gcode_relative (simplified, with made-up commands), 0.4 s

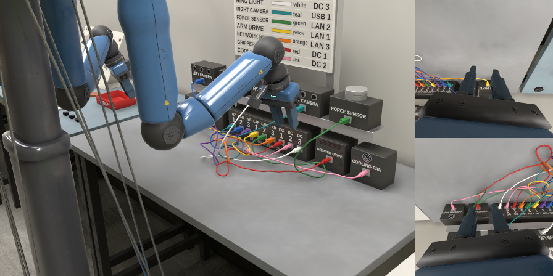R 459 -260 200, 37 5 -93, -19 98 -2, 34. L 365 389 176, 33 -9 -94, 28 96 0, 34. Base. Camera -463 -1058 654, 58 72 -38, 76 -64 -5

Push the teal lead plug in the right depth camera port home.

T1 G91 G1 X-64.6 Y-55.1 Z-20.5 A0.6 B1.5 C2.0 S33.8
